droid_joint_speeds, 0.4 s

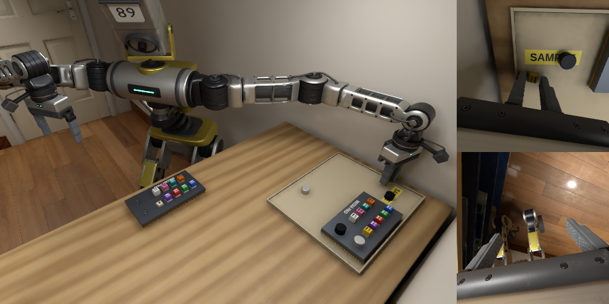R joints 101 52 -74 129 -68 105 -99, 306 -175 138, 0 0 -100, 0 -100 0, 110. L joints 83 112 -85 48 -87 91 -18, 67 773 30, 0 0 -100, 72 -70 0, 24. Torso joints 268. Base. Camera 775 509 563, -76 -26 -59, -32 95 0

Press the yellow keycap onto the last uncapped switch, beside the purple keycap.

[0.00, -0.01, 0.00, 0.00, 0.00, 0.00, 0.01, 0.00, 0.05, 0.01, -0.15, 0.03, 0.05, -0.11, 0.01, 0.85, 0.000, 0.000, 0.000, 0.000]
